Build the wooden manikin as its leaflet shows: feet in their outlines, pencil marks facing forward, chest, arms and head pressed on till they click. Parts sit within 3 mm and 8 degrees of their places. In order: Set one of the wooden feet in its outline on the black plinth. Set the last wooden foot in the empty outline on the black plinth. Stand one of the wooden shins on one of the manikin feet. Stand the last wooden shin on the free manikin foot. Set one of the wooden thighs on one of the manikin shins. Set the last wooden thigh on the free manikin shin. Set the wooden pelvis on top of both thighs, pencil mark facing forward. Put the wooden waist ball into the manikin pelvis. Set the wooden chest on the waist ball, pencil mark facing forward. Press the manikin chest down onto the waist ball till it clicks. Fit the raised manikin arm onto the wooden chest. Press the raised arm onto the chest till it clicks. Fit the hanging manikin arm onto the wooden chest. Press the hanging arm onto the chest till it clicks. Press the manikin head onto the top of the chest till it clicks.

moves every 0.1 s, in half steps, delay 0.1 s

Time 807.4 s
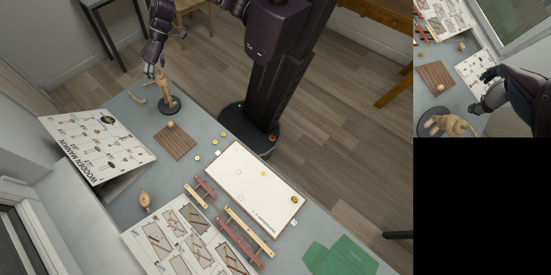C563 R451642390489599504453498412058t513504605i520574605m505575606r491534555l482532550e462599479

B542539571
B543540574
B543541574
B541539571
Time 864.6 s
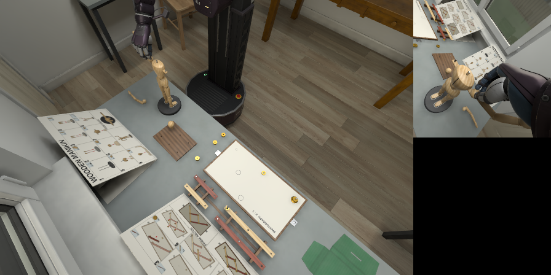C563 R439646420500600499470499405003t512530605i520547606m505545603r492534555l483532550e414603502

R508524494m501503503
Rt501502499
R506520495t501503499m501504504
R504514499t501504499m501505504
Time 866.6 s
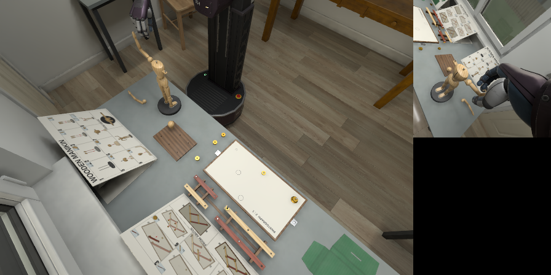C563 R441625439500600499467499406023t513521604i520557606m505557605r492534555l483532550e413583519

R513434598502506499500e509434593
R504434597502506499500e512446596
R476444581502506499500e503466593
R436462560502506499500e485498579
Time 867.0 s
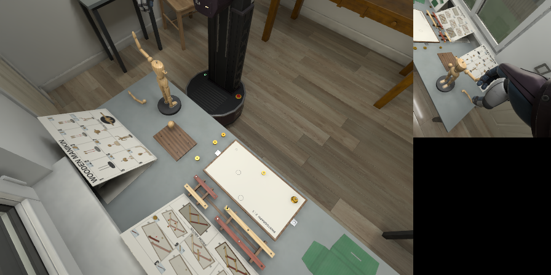C563 R441613457501600499463499407023t513521604i520557606m505557605r492534555l483532550e415573538

R409496528502506499500e469526551
R402532500500506500500
R420566478501506502500
R448588465501506502500
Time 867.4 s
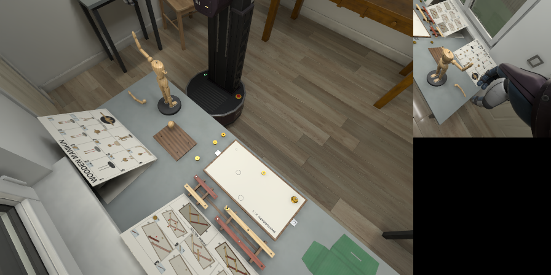C563 R423617459501600499460500409023t513521604i520557606m505557605r492534555l483532550e408579545

R466600458500506500500
R473604457500506500500
R473608457500506500500
R473608457498506501500
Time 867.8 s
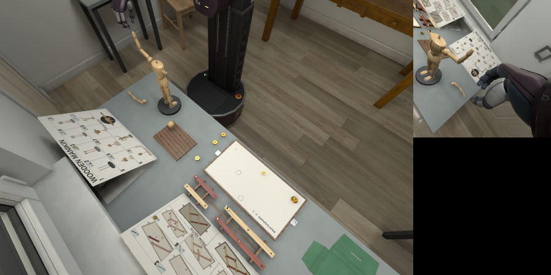C563 R416638451501600500456501410023t513521604i520557606m505557605r492534555l483532550e404588537

R472606456498506501500
R473606455498506501500
R475606456e494556451
R475606456497504500500e496560451
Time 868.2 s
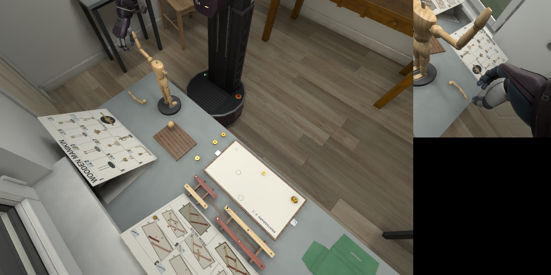C563 R410659443501600500453500412023t513521604i520557606m505557605r492534555l483532550e402599527

R473604457497506500500e501560450
R473604457497506500500
R475604456498506501500
R475604456498506501500
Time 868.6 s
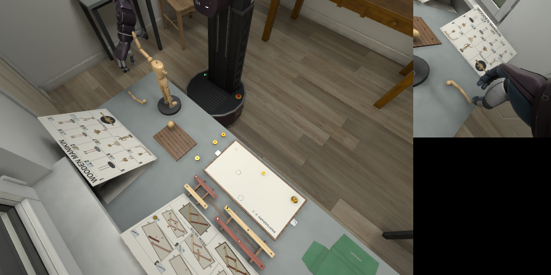C563 R405677435502600499450500413023t513521604i520557606m505557605r492534555l483532550e402608520

R475604456498506501500e519572451
R474600459497506500500e524570450
R478584464
R483568470498504501500
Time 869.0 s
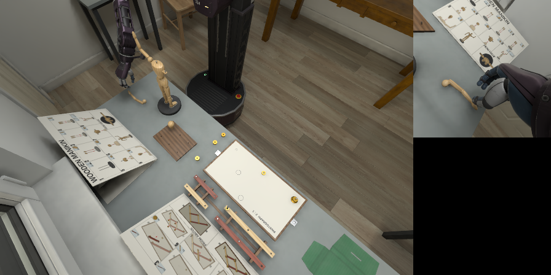C563 R399698427502600499447500415023t513521604i520557606m505557605r492534555l483532550e405623510

R491544479
R497522490
hold
hold
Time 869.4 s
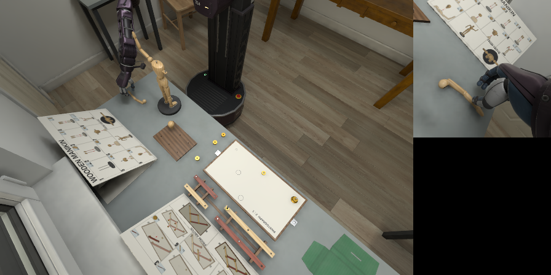C563 R397706424502600499446500416023t513521604i520557606m505557605r492534555l483532550e409631505

hold
hold
hold
R502496499
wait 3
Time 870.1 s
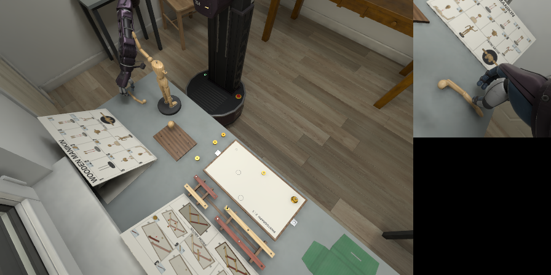C563 R397706424502600498446500416023t513521604i520557606m505557605r492534555l483532550e409631505

R513510494
R524524488
R529534484
R524536485
R518534490e515540493
